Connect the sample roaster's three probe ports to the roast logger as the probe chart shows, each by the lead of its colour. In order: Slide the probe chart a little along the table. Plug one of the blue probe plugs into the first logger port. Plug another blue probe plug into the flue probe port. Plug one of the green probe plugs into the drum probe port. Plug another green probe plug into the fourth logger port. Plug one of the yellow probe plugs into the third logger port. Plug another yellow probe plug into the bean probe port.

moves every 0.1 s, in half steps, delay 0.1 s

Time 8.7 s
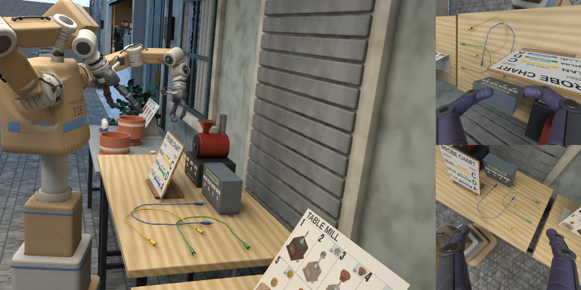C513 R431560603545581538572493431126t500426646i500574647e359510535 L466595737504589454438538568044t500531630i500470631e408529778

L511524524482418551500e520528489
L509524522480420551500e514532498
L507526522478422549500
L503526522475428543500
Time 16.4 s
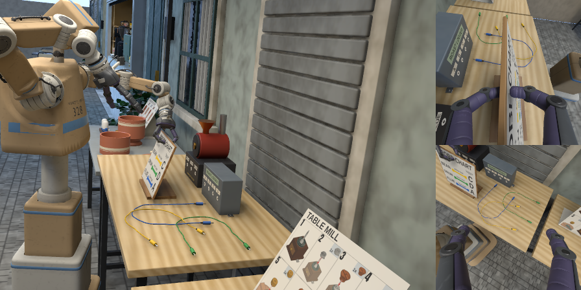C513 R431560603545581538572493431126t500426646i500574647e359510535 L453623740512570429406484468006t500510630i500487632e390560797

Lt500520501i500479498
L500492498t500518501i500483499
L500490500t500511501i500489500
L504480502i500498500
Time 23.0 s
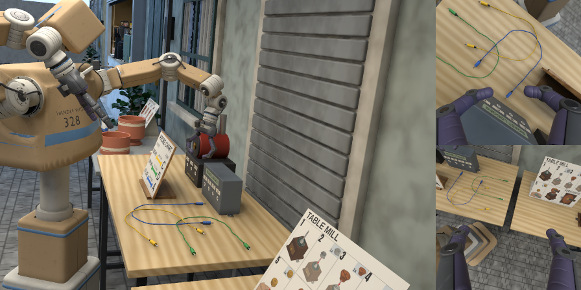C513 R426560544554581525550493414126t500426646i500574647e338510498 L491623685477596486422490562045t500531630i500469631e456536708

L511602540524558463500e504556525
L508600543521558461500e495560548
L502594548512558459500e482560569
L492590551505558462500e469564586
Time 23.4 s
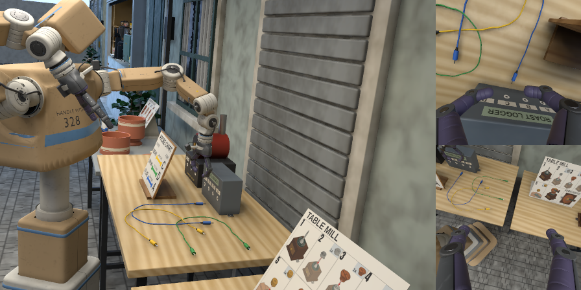C513 R425560544554581525550493414126t500426646i500574647e338510498 L494645693501600508453494588045t500531630i500469631e455548718

Re504496501 L489576542500544470500e465560576
L490566535498530479500e468554558
L495548521498516489500e479540532
L499532509
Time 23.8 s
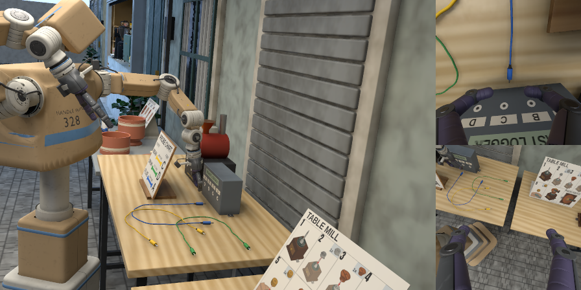C513 R425560544554581525550493414126t500426646i500574647e338511498 L493661702521598506479499598045t500531630i500469631e449559729

L502514501
hold
hold
hold
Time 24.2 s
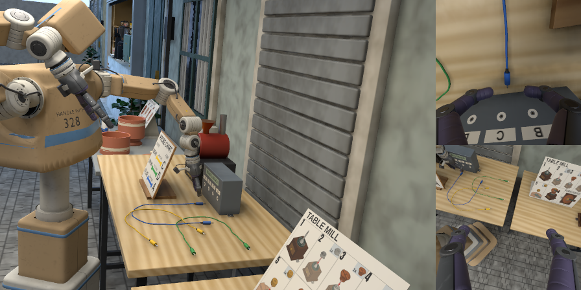C513 R426560544554581525550493414126t500426646i500574647e338511498 L494665702522598505480499598045t500531630i500469631e449561729

L500508500498502499500t500491500i500505500
L504522501
L507538500500502500500t500494500i500505500
L510542500t500498500i500505500
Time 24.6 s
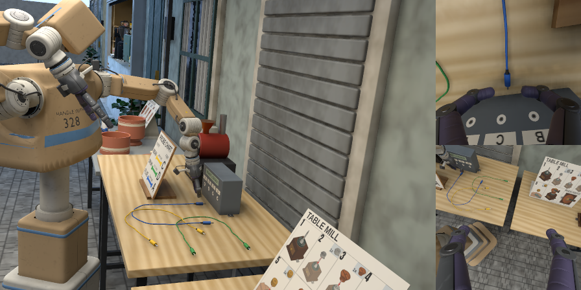C513 R425560544554581525550493414126t500426646i500574647e338511498 L495668702522598504481500598034t500524630i500473631e450564727

L507536500501502498500t500502500i500503499
L503528502t500496497i500511495
L500520500t500500499i500504499
L500512500t500494498i500511496
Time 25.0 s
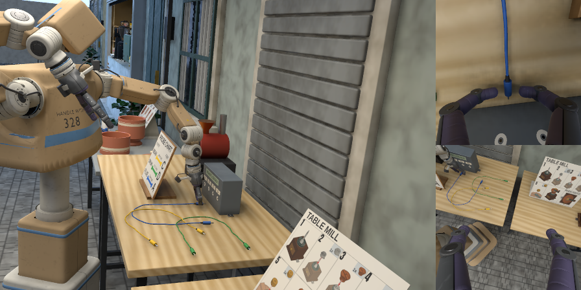C513 R426560544554581525550493414126t500426646i500574647e338511498 L496676702522597505482499598025t500522629i500480628e451569724

Lt500500501i500500501
Lt500501502i500496503
hold
Li500495502
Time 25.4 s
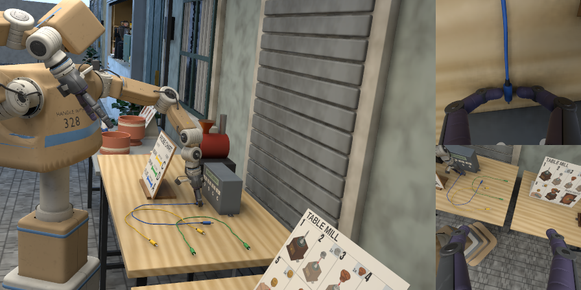C513 R426560544554581525550493414126t500426646i500574647e338511498 L496677702522597504482500598023t500522629i500481629e451569724

hold
hold
hold
L500500500
hold
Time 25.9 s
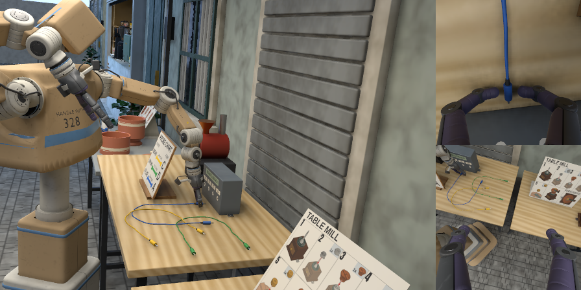C513 R425560544554581525550493414126t500426646i500574647e338511498 L497677702522597505482500598027t500522630i500479630e451569724

hold
hold
hold
L497502500i500499501
hold
L497498500t500501501
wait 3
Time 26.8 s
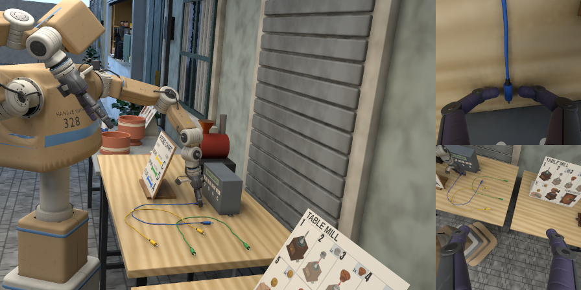C513 R426560544554581525550493414126t500426646i500574647e338511498 L497677702522597505482500598027t500523630i500479630e451569724

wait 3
L498500499i500498502
L498502499497500500500
hold
L497498500500500500500t500500501
hold
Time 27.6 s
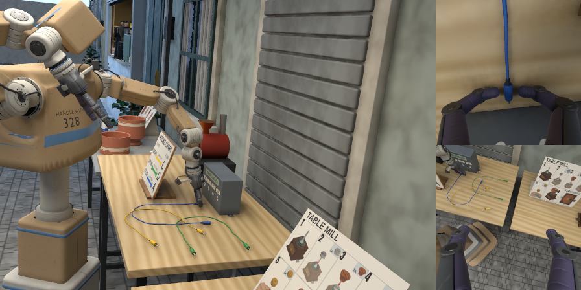C513 R425560544554581525550493414126t500426646i500574647e338511498 L497677702522598504482500598027t500523630i500479631e451569724

hold
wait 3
L500498500t500495500i500504500
Li500505500
Li500505500
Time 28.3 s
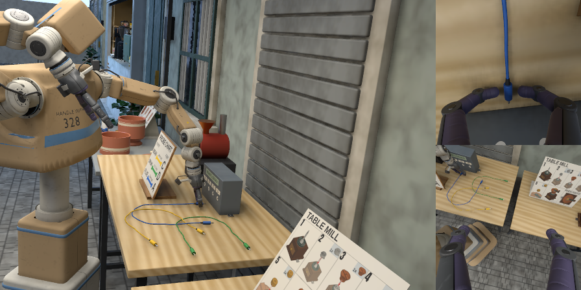C513 R425560544554581525550493414126t500426646i500574647e338511498 L497677702522598504482500598024t500520630i500480631e451569724

Lt500497500i500505500
L497498500t500497500i500505500
Li500505500
Lt500497500i500505500
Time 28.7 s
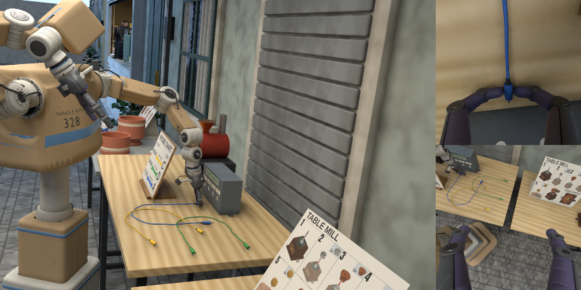C513 R426560544554581525550493414126t500426646i500574647e338511498 L497677702522597504482500598013t500516630i500486631e451569724

Lt500497500i500505500
Lt500501499i500501499
Lt500494496i500511493
Lt500488492i500519486
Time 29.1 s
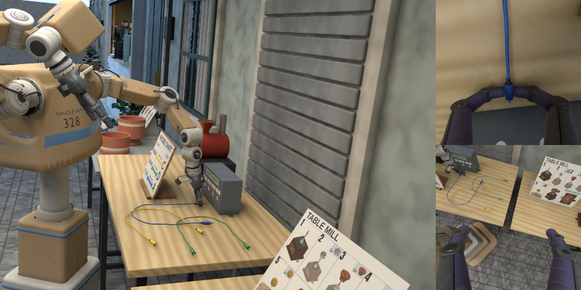C513 R426560544554581525550493414126t500426646i500574647e338511498 L497677702522597504482500598010t500515630i500488631e451570724

Lt500484490i500523483
Li500522485
Lt500487493i500520487
Lt500491495i500516491
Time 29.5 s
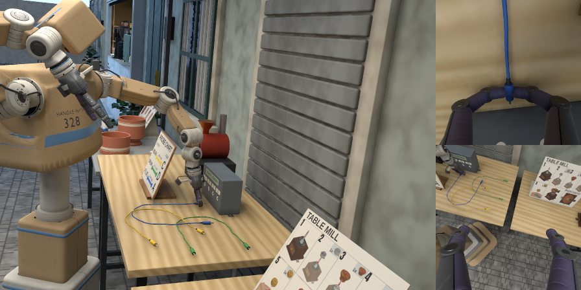C513 R426560544554581525550493414126t500426646i500574647e338511498 L497677702522597504482500598006t500513629i500490629e451570724

Lt500494497i500511494
hold
L497492500
L497480500
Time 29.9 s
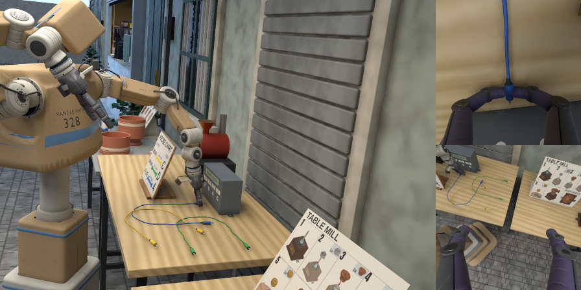C513 R426560544554581525550493414126t500426646i500574647e338511498 L497677702522597504482500598006t500513629i500490630e451569724

L497464498500498503500
L492454494501496508500
L486452492505494514500t500493496
L479464492507490520500t500491495i500514492
